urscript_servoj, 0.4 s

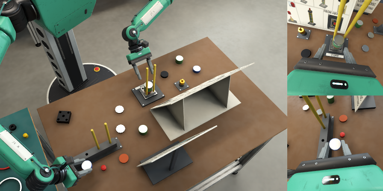R joints 82 59 -105 62 -35 67 -97, 664 -446 66, 11 69 -71, 99 -17 0, 41. L joints 86 34 -109 124 27 -67 -90, 559 53 102, 67 -24 -70, -33 -94 1, 61. Torso joints 605. Camera 1061 -548 1080, -36 42 -83, 76 65 0
servoj([1.4308, 1.0331, -1.8265, 1.0908, -0.6184, 1.1642, -1.6915]) # right
rq_move(160) # right
servoj([1.5032, 0.5993, -1.9046, 2.1627, 0.4759, -1.1642, -1.5717]) # left
rq_move(113) # left
set_torso([0.605])

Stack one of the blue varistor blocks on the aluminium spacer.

servoj([1.5261, 1.2352, -1.8495, 1.6212, -0.7843, 0.9400, -1.3887]) # right
rq_move(204) # right
servoj([1.5214, 0.8611, -1.9512, 2.2405, 0.4395, -1.0693, -1.6376]) # left
